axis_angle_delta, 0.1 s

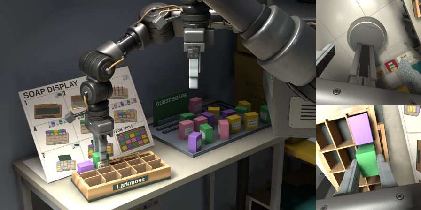R 613 -171 96, 0 0 -100, 58 -81 1, 29. L 313 51 428, 0 0 -100, 0 -100 0, 110. Base. Camera 259 1253 821, 11 -92 -36, -99 -11 -2

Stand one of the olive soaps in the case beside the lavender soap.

right position: 0.0 0.1 -1.8; rotation: -0.02 -1.00 -0.04 0.1; gripper: 2.4
left position: 0.0 0.0 0.0
base: 0.0 0.0 0.0
